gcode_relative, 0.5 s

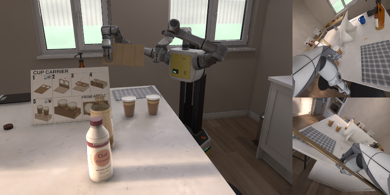R 692 -313 226, 0 1 -100, 68 73 1, 0, tips 19 53 131, 27 56 136, 5 40 128, -11 47 60. L 649 196 269, 0 0 -100, -100 0 0, 104, tips 9 10 133, 25 -112 135, 6 -113 135, -11 -113 131. Base. Camera 1779 1104 540, -69 -64 -35, -68 74 -1

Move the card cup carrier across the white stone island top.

T1 G91 G1 X-2.5 Y2.9 Z13.2 A0.0 B0.0 C8.1 S0.0
T1 M100 (index) -0.4 -1.0 -0.4
